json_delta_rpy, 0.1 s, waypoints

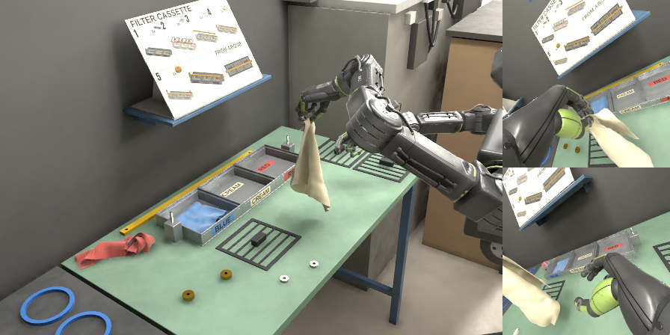R 511 -127 167, 21 90 -37, 97 -23 0, 40, tips 15 19 124, 24 74 125, 6 75 125, -10 41 66, -22 39 60. L 549 74 346, 25 5 -97, -95 -17 -26, 0, tips 17 -45 122, 24 -58 125, 7 -55 124, -10 -42 56, -22 -42 51. Base. Camera -11 1257 915, 48 -74 -48, -85 -52 -5

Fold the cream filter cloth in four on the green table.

{"right": {"position": {"x": -0.3, "y": 2.4, "z": 0.2}, "rotation": {"roll": 1.3, "pitch": -0.4, "yaw": 0.8}, "grip": 0.41, "thumb": {"thumb_x": -0.1, "thumb_y": 0.3, "thumb_z": 0.0}, "index": {"index_x": 0.0, "index_y": 1.0, "index_z": 0.0}, "middle": {"middle_x": 0.0, "middle_y": 0.4, "middle_z": 0.1}, "little": {"little_x": 0.2, "little_y": -0.3, "little_z": -0.4}}, "left": {"position": {"x": 0.2, "y": -3.2, "z": -0.5}, "rotation": {"roll": 0.0, "pitch": -0.1, "yaw": 1.5}, "thumb": {"thumb_x": 0.6, "thumb_y": -20.0, "thumb_z": -10.0}, "index": {"index_x": -2.7, "index_y": 11.8, "index_z": -4.4}, "middle": {"middle_x": -1.0, "middle_y": 9.7, "middle_z": -5.2}, "ring": {"ring_x": -0.1, "ring_y": 0.6, "ring_z": 0.3}, "little": {"little_x": 0.3, "little_y": 0.0, "little_z": 0.0}}, "base": {"forward": 0.0, "left": 0.1, "turn_left": 0.0}}
